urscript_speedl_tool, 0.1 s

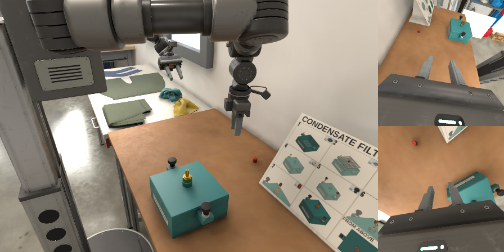R 162 418 734, -1 100 0, 10 0 -100, 36. L -63 354 1127, 33 53 -78, -92 -1 -40, 40. Base. Camera 1454, 0 48 88, 100 0 0

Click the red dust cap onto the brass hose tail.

speedl(in_tool([0.051, -0.031, -0.002, -0.01, -0.01, -0.72]), a=5) # right
rq_move(172) # right
speedl(in_tool([0.000, 0.000, 0.000, 0.00, 0.00, 0.00]), a=5) # left
rq_move(162) # left
set_base([0.000, 0.000, 0.00])
